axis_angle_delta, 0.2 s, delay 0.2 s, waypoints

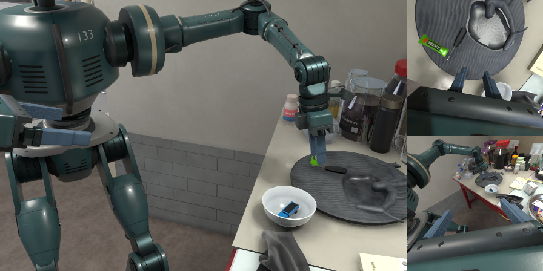R 430 -39 1093, -16 91 -39, 98 19 4, 110. L 423 520 881, 20 9 -98, 90 -40 14, 38. Camera 1022 -90 1376, -79 39 -48, 45 90 0

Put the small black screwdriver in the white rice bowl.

right position: 0.0 0.0 0.0
left position: -2.1 4.8 -0.4; rotation: 0.55 0.06 -0.83 16.2
